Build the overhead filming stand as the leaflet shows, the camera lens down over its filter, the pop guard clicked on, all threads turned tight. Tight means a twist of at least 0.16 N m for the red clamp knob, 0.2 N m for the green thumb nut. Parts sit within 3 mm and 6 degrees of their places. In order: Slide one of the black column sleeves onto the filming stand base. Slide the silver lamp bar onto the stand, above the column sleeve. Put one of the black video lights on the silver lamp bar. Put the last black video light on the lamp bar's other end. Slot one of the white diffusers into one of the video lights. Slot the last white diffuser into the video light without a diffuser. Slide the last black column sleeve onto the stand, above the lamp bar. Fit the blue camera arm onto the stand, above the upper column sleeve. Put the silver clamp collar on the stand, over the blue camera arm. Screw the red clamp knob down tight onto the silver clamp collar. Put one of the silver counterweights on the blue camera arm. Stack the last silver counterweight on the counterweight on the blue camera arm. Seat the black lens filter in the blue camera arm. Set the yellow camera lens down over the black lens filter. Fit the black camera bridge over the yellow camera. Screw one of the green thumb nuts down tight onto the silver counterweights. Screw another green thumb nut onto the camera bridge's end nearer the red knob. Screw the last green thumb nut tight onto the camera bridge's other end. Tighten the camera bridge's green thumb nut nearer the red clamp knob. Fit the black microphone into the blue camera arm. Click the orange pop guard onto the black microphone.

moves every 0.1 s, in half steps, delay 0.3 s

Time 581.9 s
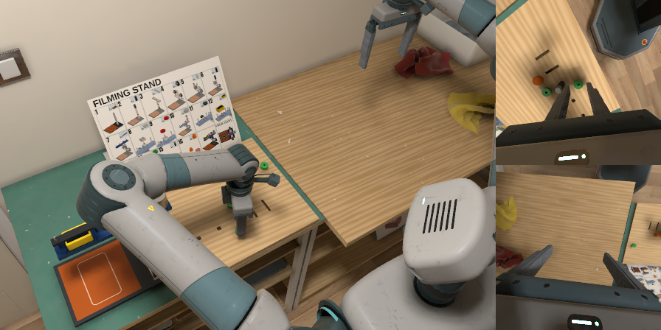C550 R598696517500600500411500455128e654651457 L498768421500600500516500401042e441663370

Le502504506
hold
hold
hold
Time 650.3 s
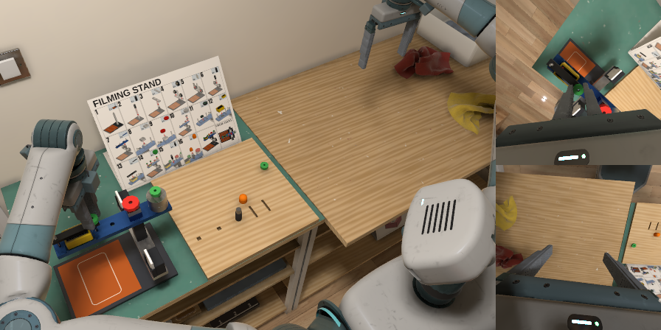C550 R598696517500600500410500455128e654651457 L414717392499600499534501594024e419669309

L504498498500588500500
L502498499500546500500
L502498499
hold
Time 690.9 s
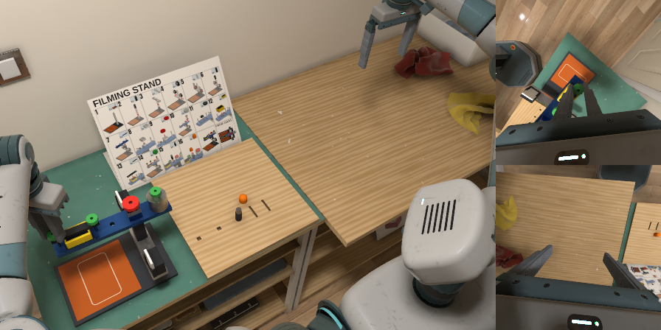C550 R598695517500600500411500455128e654651457 L395717382500600500408500539024e420669302

L504496498500630500500
L504498498500630500500e499502507
L504498498499630498500
L504498498499630498500
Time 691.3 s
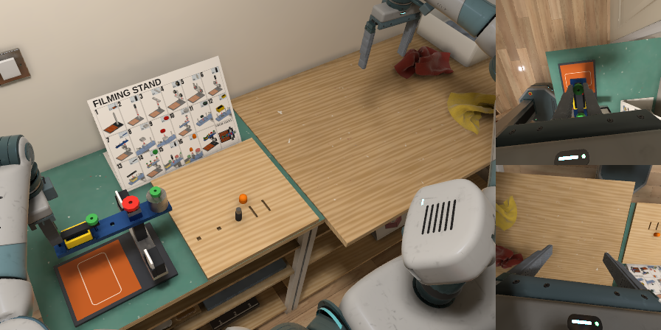C550 R598696517500600500410500455128e654651457 L395717382500600500463500593024e419670302

L504498498500630500500e499504507
L502498499500630500500
L504498498500624500500
L502498499500588500500
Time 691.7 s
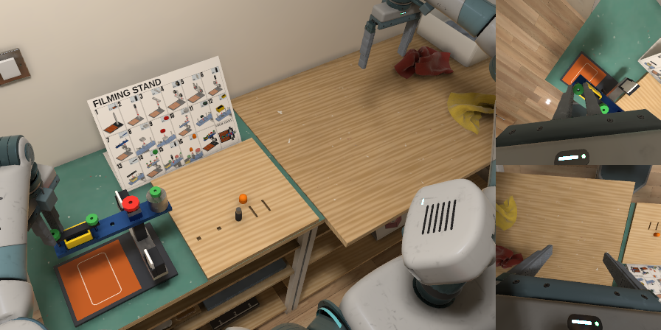C550 R598696517500600500411500455128e654651457 L395717382500600500539500592024e419671302

L504496498500546500500
hold
hold
hold
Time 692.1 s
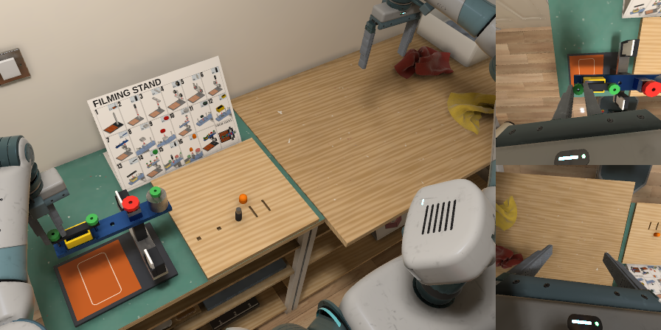C550 R598696517500600500410500455128e654651457 L395717382500600500583500556024e419672302

L502498499500488500511e501490508
L502498499500470500500
L502498499500432500500
L504498498500396500500
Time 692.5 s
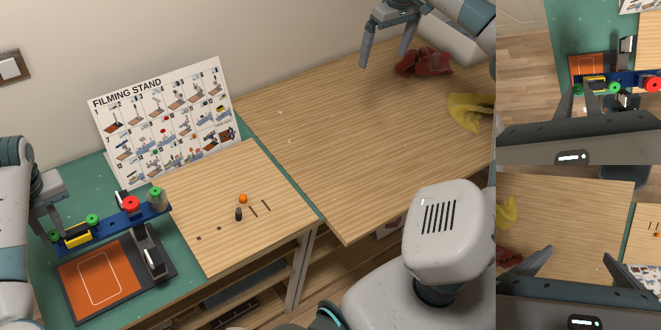C550 R598696517500600500411500455128e654651457 L395717382500600500582500557035e419672302

L503498497500372500500e500492506
L503498497500364500500
L502496499500362500500
L502496499500360500500e501492508
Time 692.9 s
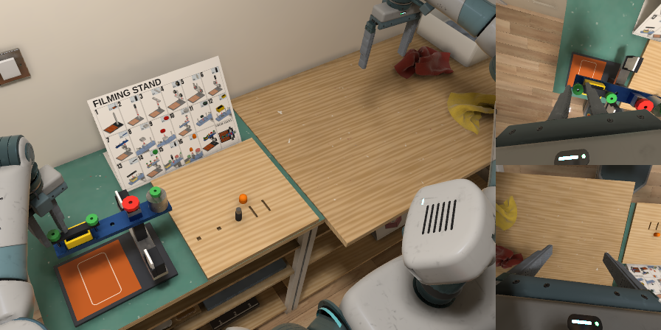C550 R598696517500600500411500455128e654651457 L395717382500600500543500590035e419671302

L502496499498360501500
L502496499498360501500
L504498498500362500500e502494504
L504498498500362500500
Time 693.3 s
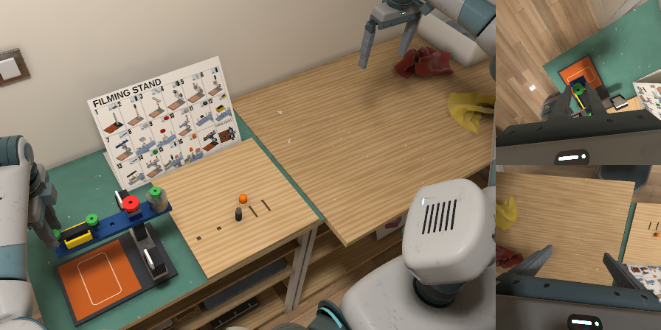C550 R598696517500600500410500455128e654651457 L395717382500600500462500592035e419670302

L503498497500362500500e503488503
L502498499500360500500
L502498499500360500500
L502498499500360500500e502492504
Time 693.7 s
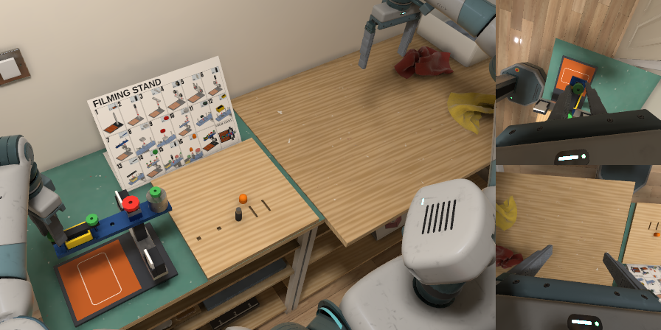C550 R598696517500600500410500455128e654651457 L396717382500600500406500534035e420669302

L502496499500362500500
L504496498500362500500
L504498498500362500500e502490506
L501498497500360500500
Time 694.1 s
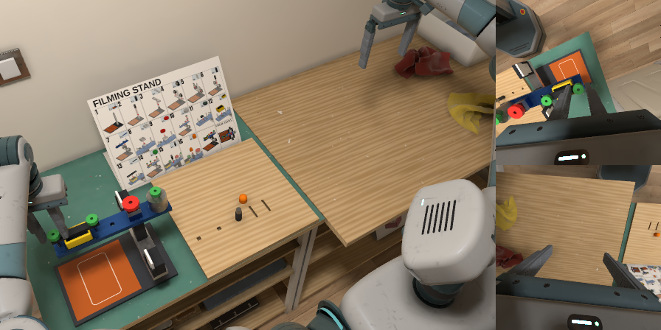C550 R598695517500600500411500455128e654651457 L395717382500600500412500453035e420668301

L502498499500360500500
L502496499500362500500e502490506
L504498498500362500500
L504496498500370500500
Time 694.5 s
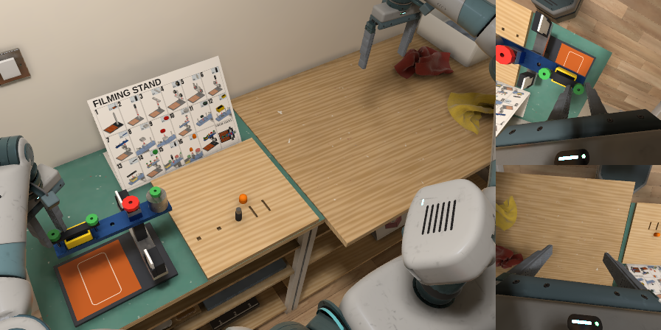C550 R598696517500600500410500455128e654651457 L395717382500600500476500403035e420667301

L504498498500408500500e502490506
L502498499500452500500
hold
L501498497500496500465
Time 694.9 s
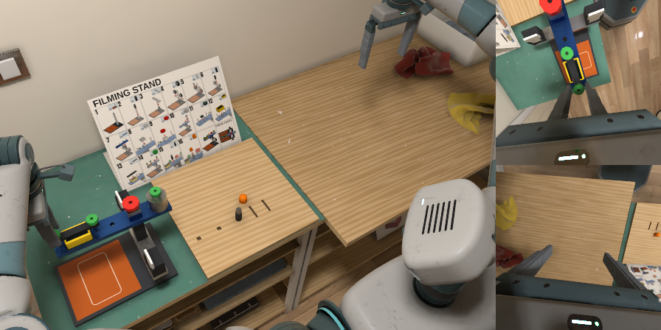C550 R598696517500600500411500455128e654651457 L396717382500600500549500413035e421666301

hold
hold
hold
L502498499500508500500
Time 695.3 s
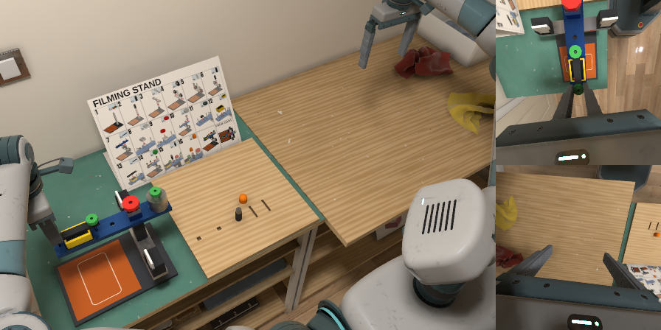C550 R598696517500600500411500455128e654651457 L395717382500600500555500417024e421665301

L502498499500546500500
L502498499500588500500
L503498497500618500500e498508505
L503498497500630500500
L503498497500634500500e499502507
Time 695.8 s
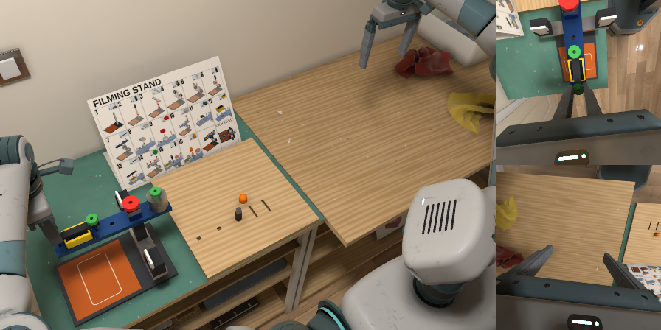C550 R598696517500600500411500455128e654651457 L395717382500600500543500410024e420666301

L502498499500634500500
L502498499500634500500
L502498499500634500500e498506510
L504498498500634500500
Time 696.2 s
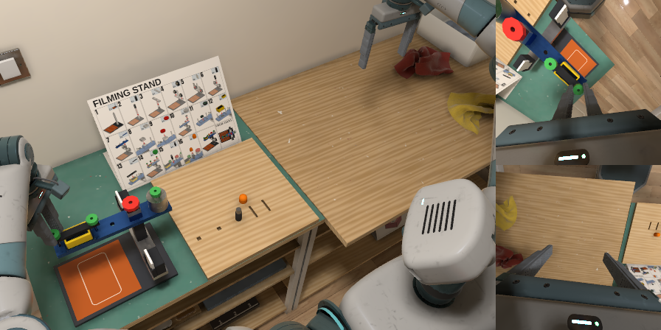C550 R598696517500600500411500455128e654651457 L395717382500600500468500405024e420667301

L504498498500634500500e499504507
L504498498500634500500
L504498498500636500500e499504507
L504498498500636500500
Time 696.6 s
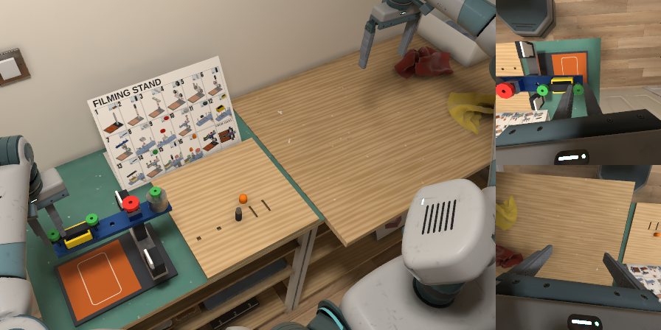C550 R598696517500600500411500455128e654651457 L395717382500600500409500458024e420668301

L504498498500634500500e499500509
L504498498500634500500
L504498498500634500500
L504498498500634500500e498502510
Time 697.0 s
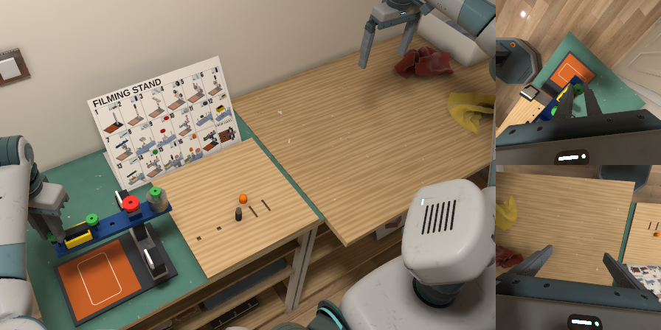C550 R598696517500600500411500455128e654651457 L395717382500600500407500537024e419669302

L504498498499634498500
L504498498500636500500
L504498498500628500500e499502507
L504498498500592500500
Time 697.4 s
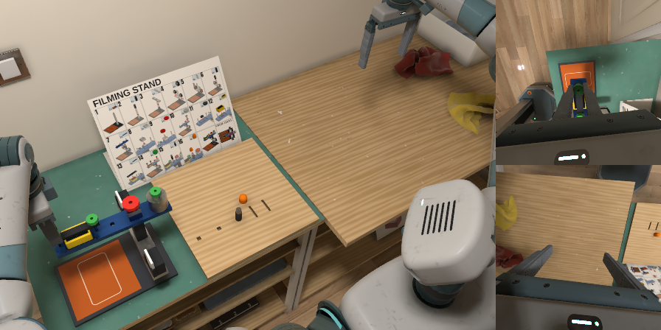C550 R597695517500600500411500455128e654651457 L395717382500600500462500592024e419670302

hold
hold
hold
hold
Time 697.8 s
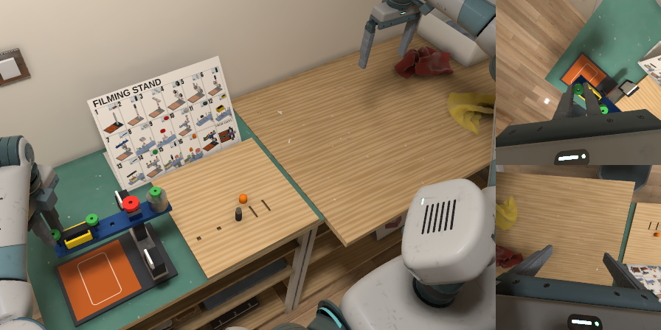C550 R598696517500600500411500455128e654651457 L395717382500600500526500597024e419670302

L504496498500504500511
hold
hold
hold
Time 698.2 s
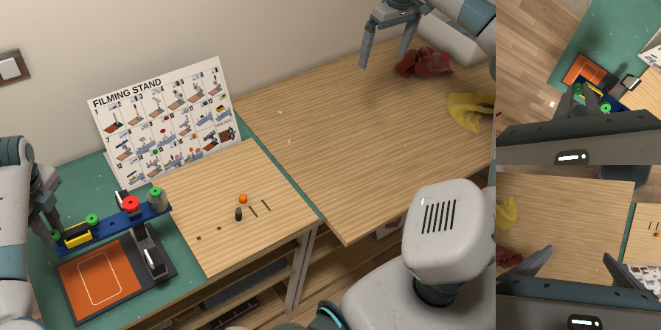C550 R598696517500600500411500455128e654651457 L395717382500600500530500595032e419670302

hold
hold
L502488499
L504476498500498500500
L512456502500492500500
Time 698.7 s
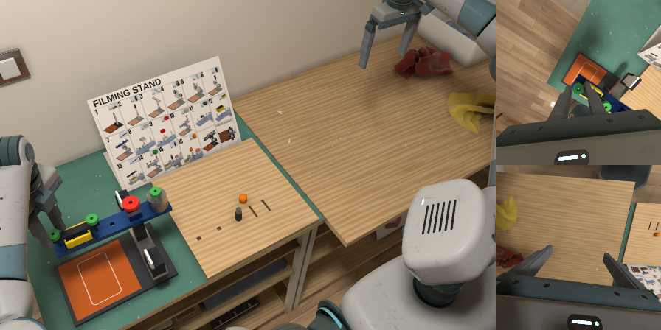C550 R598696517500600500411500455128e654651457 L395717382500600500531500595035e419670302

L524444510500484500500
L550452527500462500500
L573472541500442500500
L584496546500434500500e506478530
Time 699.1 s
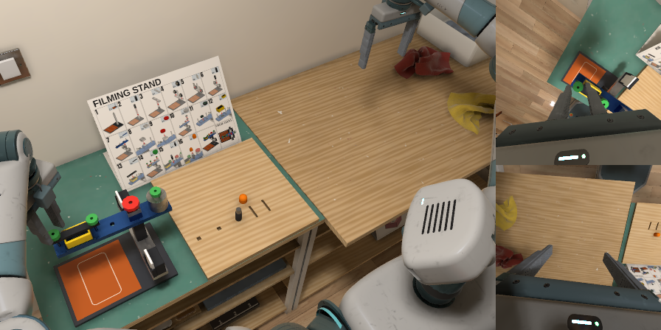C550 R598695517500600500411500455128e654651457 L397711382500600500527500596035e420668303

L578510541502440499500e504482526
L560512529502454499500
L541510520502470499500
L522506511500484500500
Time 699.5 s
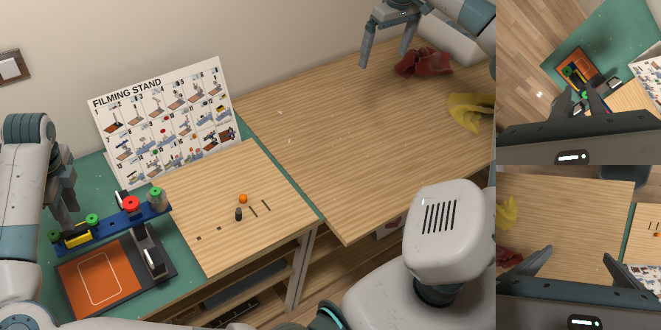C550 R598696517500600500410500455128e654651457 L409709390499600500493500600035e421664307

L510502504
hold
hold
hold
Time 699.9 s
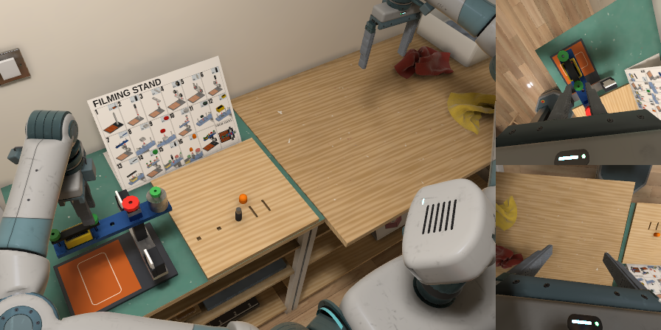C550 R598696517500600500411500455128e654651457 L414711392499600500479499598035e421664309

hold
L501498497
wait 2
L501510497
L501522497
L501530497
L501530497
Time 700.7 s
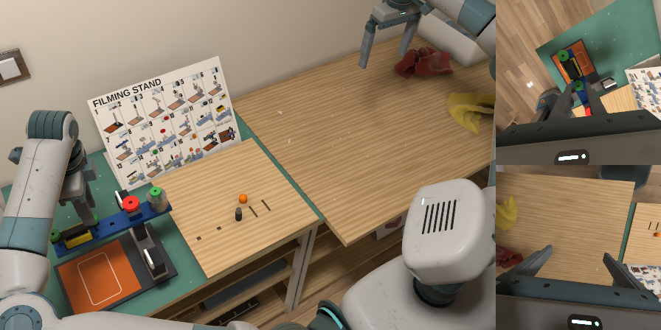C550 R598696517500600500411500455128e654651457 L414711392499600500479499598035e421664309

L501522497
hold
hold
hold
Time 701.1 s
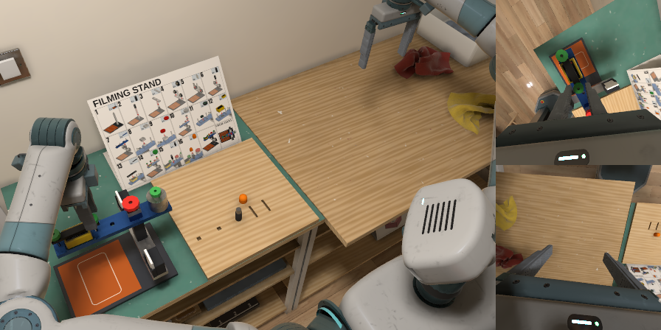C550 R598696517500600500410500455128e654651457 L414717392499600500479500598035e420666308

L502498499502498499465
hold
L502498499500500500500
hold
hold
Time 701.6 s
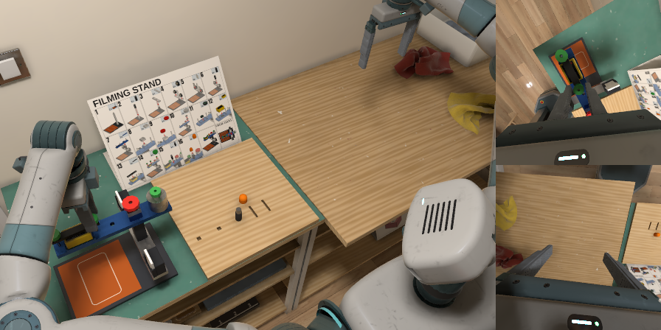C550 R598696517500600500411500455128e654651457 L414717392500600501478499598024e420667308

hold
L503498497500544500500
L503498497500586500500e500502504
L503498497500620500500
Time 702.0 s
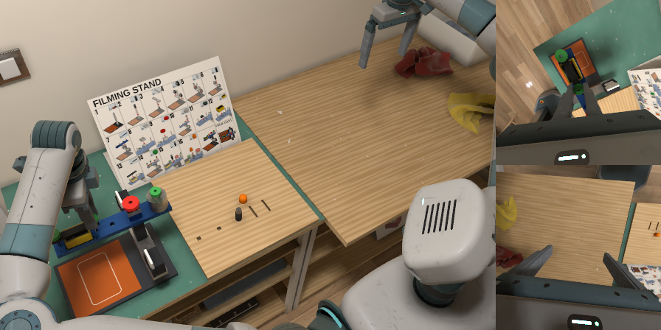C550 R598696517500600500411500455128e654651457 L414717392500600501479499598024e420667308

L503498497500622500500
L503498497500588500500
hold
hold
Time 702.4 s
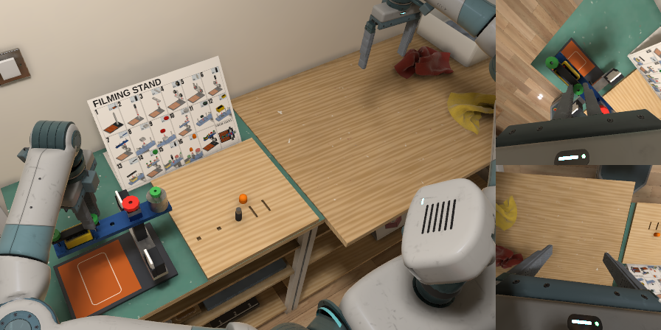C550 R598696517500600500410500455128e654651457 L414717392500600501527499596024e420668308

L503498497500506500500
hold
hold
L504498494500500500500
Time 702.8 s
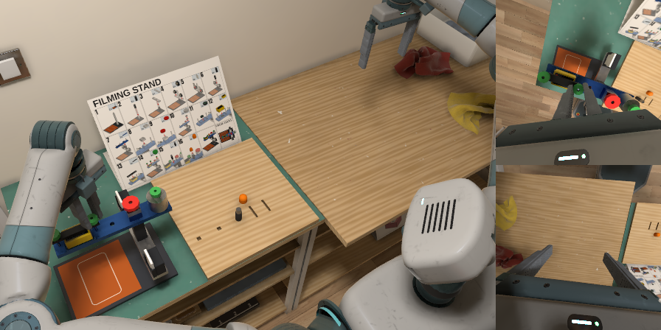C550 R598696517500600500410500455128e654651457 L414717392500600501553499585024e419669308

L504498494500496500500
L505498491499494498500
L505498491499492498500
hold
hold
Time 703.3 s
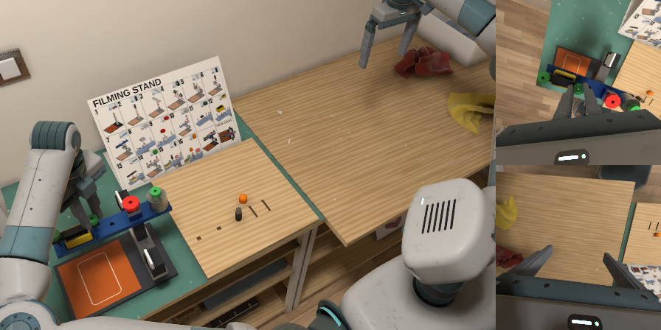C550 R598696517500600500411500455128e654651457 L414717392500600501552499586024e419669308

hold
L503496497500500500511
hold
hold
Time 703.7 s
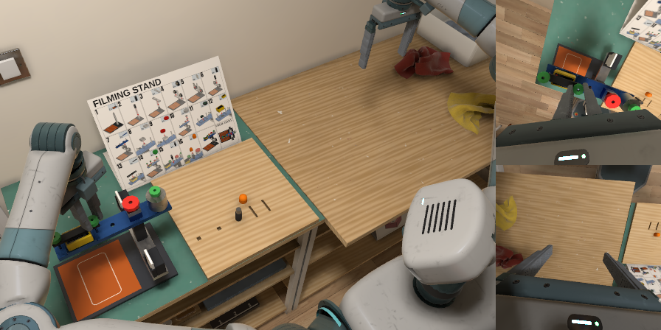C550 R598696517500600500411500455128e654651457 L414717391500600501549499587024e419669307

L502498499
hold
hold
hold
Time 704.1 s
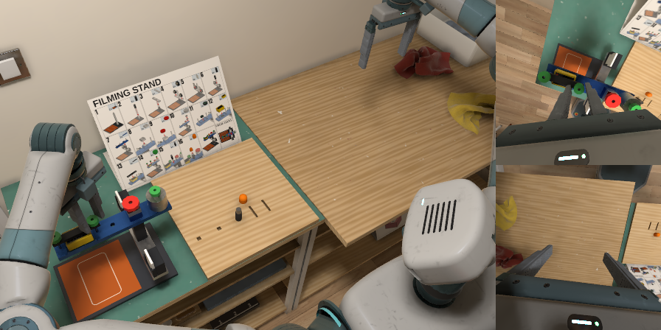C550 R598695517500600500411500455128e654651457 L414717391500600501549499587035e419669307

hold
L504484498e504486509
L506468500
L521446509
L543434519500498500500
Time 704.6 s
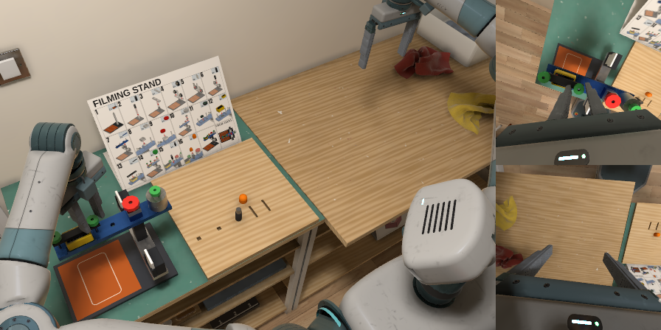C550 R598696517500600500411500455128e654651457 L414717391500600501549499587035e419669307

L576442538500496500500
L603462550498496501500e516456560
L620482559498496501500e517458569
L625490561500496500500e522458573
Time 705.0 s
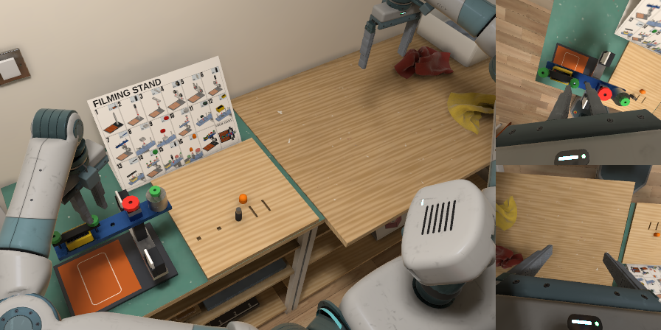C550 R598695517500600500410500455128e654651457 L421707394500600501549499587035e421663311

L627494562502496499500e523464577
L625500561502496499500e527466582
L620520559499496498500e525476583
L612546556499496498500e523490581
